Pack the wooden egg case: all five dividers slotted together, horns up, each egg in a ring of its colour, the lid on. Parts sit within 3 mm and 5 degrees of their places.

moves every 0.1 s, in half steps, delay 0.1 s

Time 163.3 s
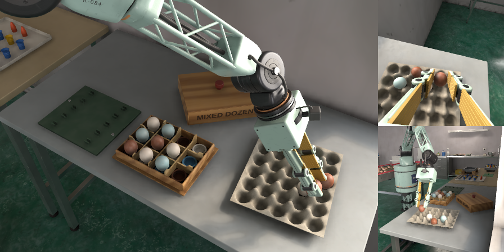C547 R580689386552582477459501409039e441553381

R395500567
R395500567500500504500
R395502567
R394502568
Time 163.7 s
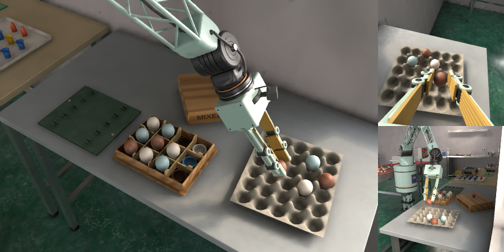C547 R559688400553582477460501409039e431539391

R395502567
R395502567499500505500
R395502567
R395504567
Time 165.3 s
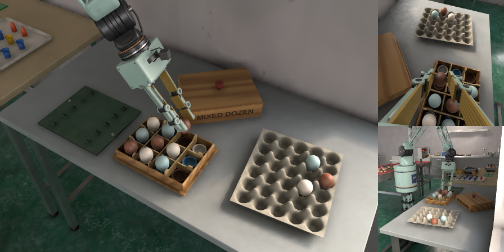C547 R497692439552583478461500408039e403522421

R500510500
R500522500
R500542500
R500554500
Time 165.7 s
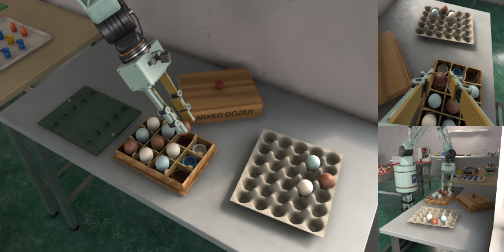C547 R497695439551583478461500408039e404523422

R501552502
R498542501
R498524501
R500512500
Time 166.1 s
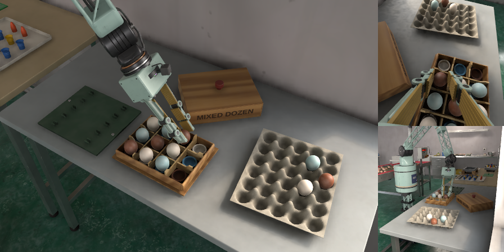C547 R497705440552583478461500408039e408531425

hold
hold
hold
R500502500500500500510
R500502500500500500506
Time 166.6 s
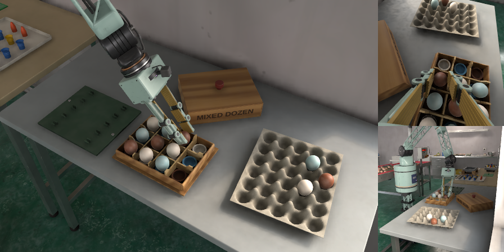C547 R497706439552583478461500408039e408532425

hold
hold
hold
hold
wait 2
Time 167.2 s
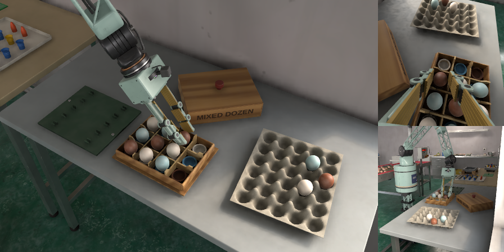C547 R497706439552583478461500408045e408532425

hold
hold
R501484502
R504466500
R520444495
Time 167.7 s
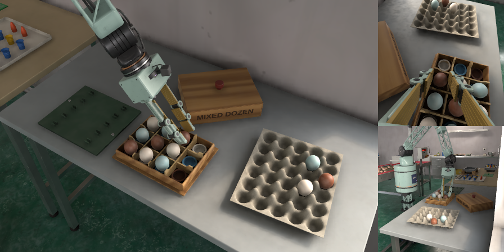C547 R497704440552583478461500408045e408531425

R542436490501500502505
R575450482
R600474477
R617494475500502500500
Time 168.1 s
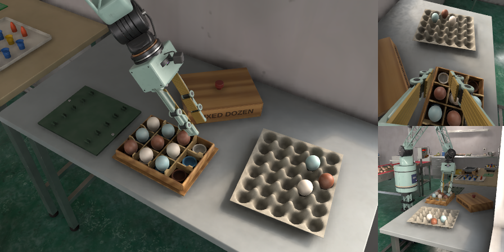C547 R508693437551583478461500408045e408526419

R620498476
R621498475500500496500
R620500473
R622498472
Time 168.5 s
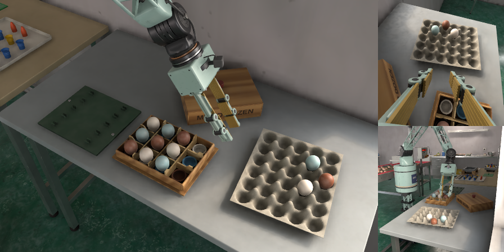C547 R533693432549584477459499409050e419535413

R623498474501500495500
R623500474
R623500474
R624500471501500493500
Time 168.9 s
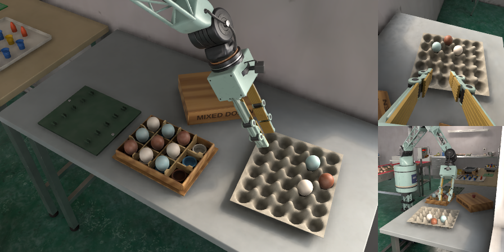C547 R558692426548584477459499409050e430548407

R622504472
R618508472
R608514475
R585522479498500492500
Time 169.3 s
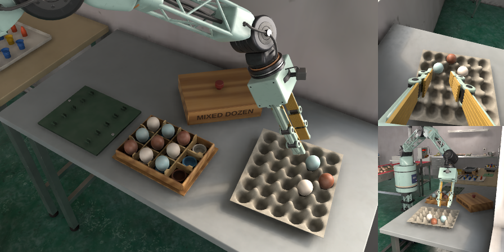C547 R583693421548585477458499409050e441569402

R558528485
R531522494
R512512498
hold
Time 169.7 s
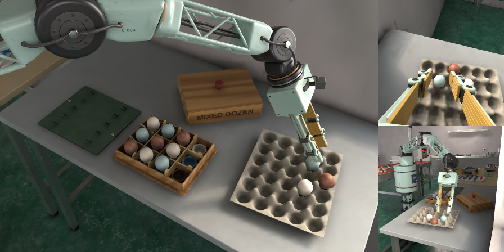C547 R593698419549584476458499409050e447587400

hold
hold
hold
R502506499502500499500
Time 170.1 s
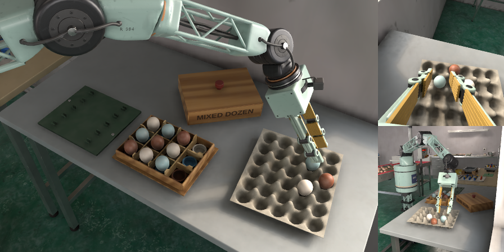C547 R593698419551583476458499409050e447586400

R502516499
R499528498
R500536500
R499536498
